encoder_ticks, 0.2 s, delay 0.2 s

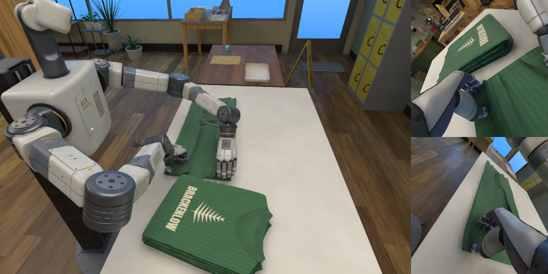R joints 88 37 -112 124 -120 37 -155, 386 -6 18, 0 1 -100, 27 96 1, 42, tips 15 18 125, 21 75 125, 4 75 125, -12 74 122, -28 76 109. L joints 73 17 -81 66 -77 63 125, 588 -27 18, 0 -1 -100, 9 100 -1, 41, tips 15 -19 124, 21 -75 125, 4 -75 126, -12 -74 122, -28 -76 109. Torso joints 649. Base. Camera 577 -725 711, -6 80 -60, 100 5 -3
3053,2472,778,3462,685,2465,280,42,15,18,125,21,75,125,4,75,125,-12,74,122,-28,76,109,2874,2238,1130,2799,1174,2761,3469,41,15,-19,124,21,-75,125,4,-75,126,-12,-74,122,-28,-76,109,649,0,0,2048

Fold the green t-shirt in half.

3048,2474,776,3459,681,2460,279,14,16,40,120,21,65,124,4,68,123,-12,68,122,-28,70,109,2870,2236,1130,2794,1176,2760,3464,17,16,-37,121,21,-65,124,4,-69,124,-12,-68,122,-28,-70,109,649,0,0,2048
